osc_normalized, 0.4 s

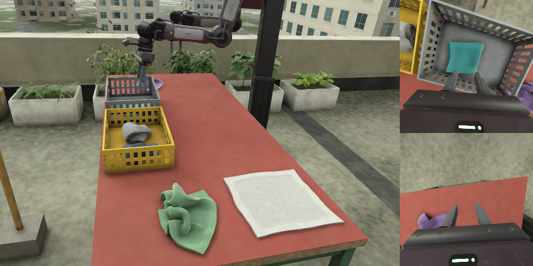R 426 -210 961, 3 -8 -100, -96 -29 -1, 42. L 487 385 966, 14 10 -98, 51 -86 -1, 39. Base. Camera 113 1686 1391, 6 -88 -47, -99 -10 5

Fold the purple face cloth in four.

[-0.006, -0.002, 0.002, 0.000, 0.000, 0.000, 0.25, -0.005, -0.002, 0.004, 0.000, 0.000, 0.000, 0.28, 0.096, -0.080, 0.116]
